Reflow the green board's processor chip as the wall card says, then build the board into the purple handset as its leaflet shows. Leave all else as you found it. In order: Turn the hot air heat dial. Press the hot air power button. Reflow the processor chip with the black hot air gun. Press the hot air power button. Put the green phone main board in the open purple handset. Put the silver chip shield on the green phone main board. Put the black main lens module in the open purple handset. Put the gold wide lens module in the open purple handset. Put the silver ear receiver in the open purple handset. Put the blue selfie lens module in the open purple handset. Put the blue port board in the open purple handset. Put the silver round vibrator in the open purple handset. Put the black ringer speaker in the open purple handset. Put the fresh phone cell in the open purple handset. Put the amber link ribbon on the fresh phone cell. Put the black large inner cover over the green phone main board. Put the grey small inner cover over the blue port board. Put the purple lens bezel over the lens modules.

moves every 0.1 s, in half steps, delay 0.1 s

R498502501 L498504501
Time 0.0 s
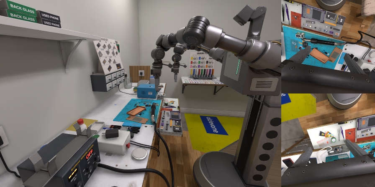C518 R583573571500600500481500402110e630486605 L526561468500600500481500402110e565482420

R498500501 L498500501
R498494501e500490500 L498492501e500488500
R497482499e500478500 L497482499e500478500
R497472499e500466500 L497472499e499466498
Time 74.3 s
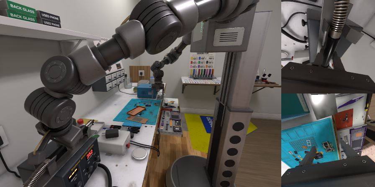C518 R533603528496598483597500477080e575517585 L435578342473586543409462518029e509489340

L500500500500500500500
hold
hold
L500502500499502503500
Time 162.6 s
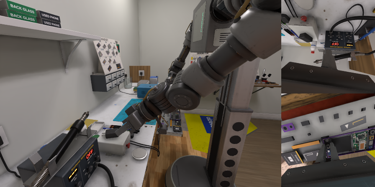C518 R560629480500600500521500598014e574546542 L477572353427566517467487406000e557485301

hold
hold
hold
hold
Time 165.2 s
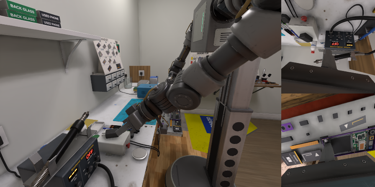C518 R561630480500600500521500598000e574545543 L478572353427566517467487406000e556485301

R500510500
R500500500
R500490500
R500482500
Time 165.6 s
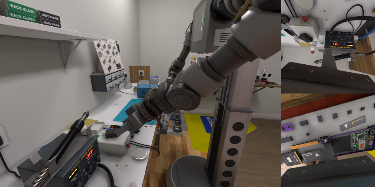C518 R561630480500600500522500598000e574546543 L477573353427566517467487406000e557485301

hold
hold
R500502500
hold
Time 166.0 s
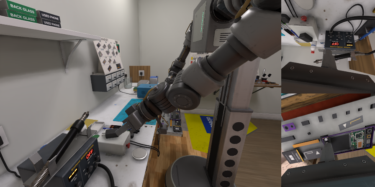C518 R561627480500600500522500598000e574546543 L477572353427566516467487406000e557485301

hold
R499496479500500500540
R497490454500500500540
R495484417500500500540
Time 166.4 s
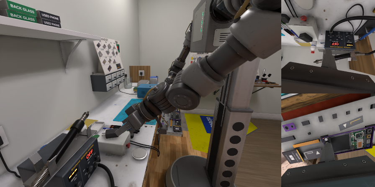C518 R561626478500600500522500598000e574547539 L477572353427566516467487406000e557485301

R492484393500500500540e492516391
R493494375500500500540
R493506382502500499535
R494510405
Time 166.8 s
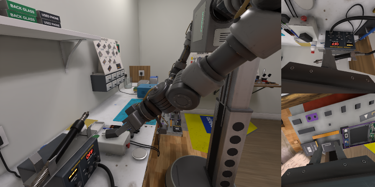C518 R559624456500600500522500598054e571549516 L477572352427566516467487406000e557485301

R495508438
R498506471
R499502490
R500502500
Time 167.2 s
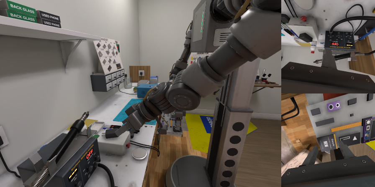C518 R559625445500600501522499598067e569548508 L477572352427566517467487406000e557485301

hold
hold
hold
hold
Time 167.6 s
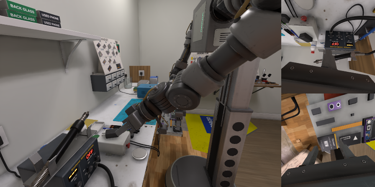C518 R559625445500600500522500598067e569548508 L477572353427566517467487406000e557485301

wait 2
R499510503
R499518503498498501500
R499520503
R500518500
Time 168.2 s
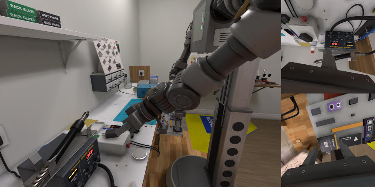C518 R558627445500600500521500598067e568547509 L477572353427566517467487406000e557485301

R500514500
R502512499
hold
hold
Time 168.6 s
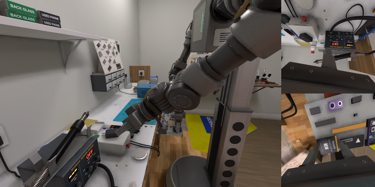C518 R558629445500600499521501598067e568547509 L477572353427566517467487406000e557485301

hold
R498502501500500500491
hold
hold
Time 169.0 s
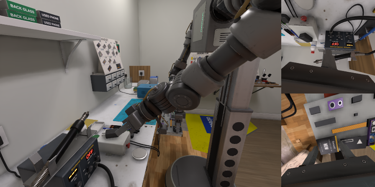C518 R558629445500600500521500598067e568547509 L477572353427566517467487406000e557485301

hold
R500504500500500500494
hold
hold
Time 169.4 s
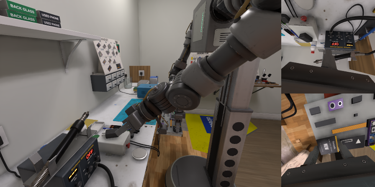C518 R558629445500600500521500598061e568547509 L477572353427566517467487406000e557485301

R501490502
R503480508
R508478546
R514484590
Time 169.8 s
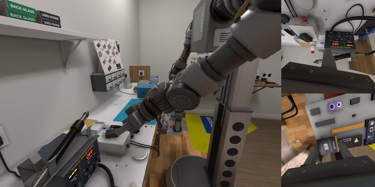C518 R558627446500600499521501598061e569548513 L477572352427566517467487406000e557485301

R521492626
R521498641
R522504643502500499500
R521508634
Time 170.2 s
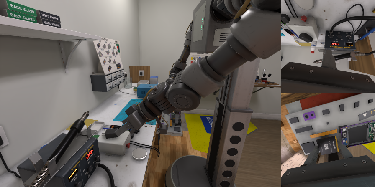C518 R562625471500600499521501598061e575547537 L477572353427566517467487406000e557485301

R517512604
R510516566
R503514533
R500508513
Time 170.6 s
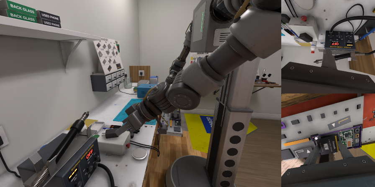C518 R565627490500600500521500598061e578543553 L477572353427566516467487406000e557485301

hold
hold
hold
hold
